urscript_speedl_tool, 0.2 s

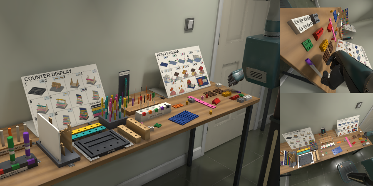R 656 747 2083, -34 83 45, -78 1 -62, 10, tips 17 29 107, 18 65 108, 6 43 74, -10 41 66, -21 39 59. Base. Camera 785, 1 37 93, 100 -4 0

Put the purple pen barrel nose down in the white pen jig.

speedl(in_tool([0.032, -0.065, 0.057, -0.05, -0.04, -0.02]), a=5)
rq_move(228)
set_thumb([0.000, 0.000, 0.000])
set_index([0.000, 0.000, 0.000])
set_middle([0.000, 0.000, 0.000])
set_ring([0.000, 0.000, 0.000])
set_little([0.000, 0.000, 0.000])
set_base([0.000, 0.000, 0.00])
